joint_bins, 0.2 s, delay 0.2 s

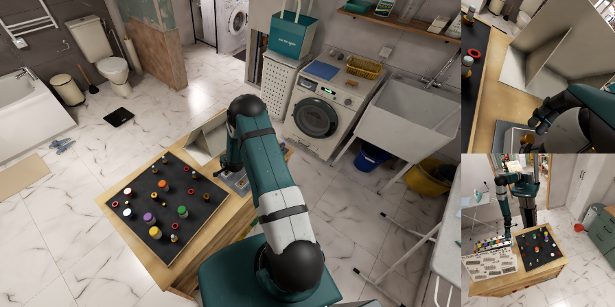R joints 3 65 106 -28 0, 591 -12 100, 0 0 -100, 100 -5 0, 23, tips 15 28 124, 24 66 125, 6 66 125. Torso joints 936. Base. Head -18 52. Camera 12 149 1001, 59 -19 -79, -31 -95 0

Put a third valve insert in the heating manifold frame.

110 129 128 127 128 61 128 128 128 128 128 128 128 128 128 128 128 128 128 128 128
